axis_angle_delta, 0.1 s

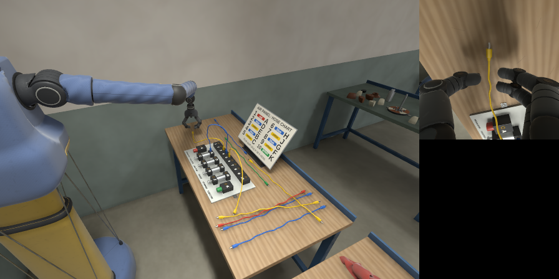R 507 -943 931, -1 0 -100, -25 -97 0, 29, tips 0 -27 159, 15 25 160, -15 25 160. Base. Camera -979 -642 1847, 79 -24 -57, -30 -95 -2

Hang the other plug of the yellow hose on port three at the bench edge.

position: 0.2 -0.1 -0.3; gripper: 2.9; thumb: 0.0 0.0 0.0; index: 0.0 0.0 0.0; middle: 0.0 0.0 0.0
base: 0.0 0.0 0.0
